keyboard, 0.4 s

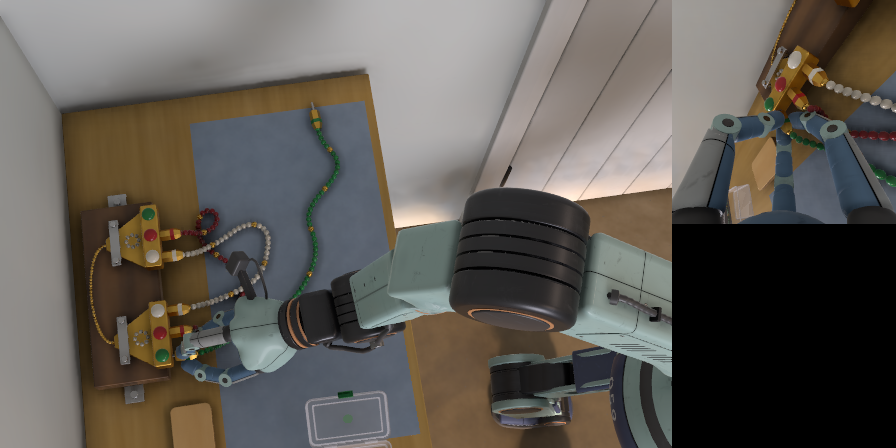R -171 1261 226, -86 50 -12, 50 86 7, 6, tips 0 -8 142, 5 10 147, -11 6 147. Base. Camera 1299, 1 96 30, 100 -1 0

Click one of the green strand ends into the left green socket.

> a3 r1 z45 thumb 0 0 1
